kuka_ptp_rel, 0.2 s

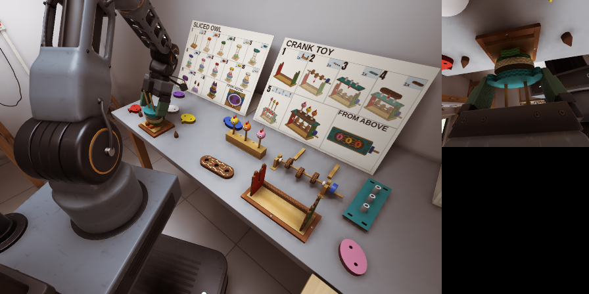R joints -9 36 103 17 67 24, 434 112 832, -44 21 -87, -43 -90 0, 86. Torso joints 426. Base. Camera -122 -317 1227, 71 23 -67, 29 -96 -2

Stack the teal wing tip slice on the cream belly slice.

PTP_REL {A1 0.02, A2 0.79, A3 -0.06, A4 0.09, A5 -0.70, A6 -0.26}
GRIP(83.9)
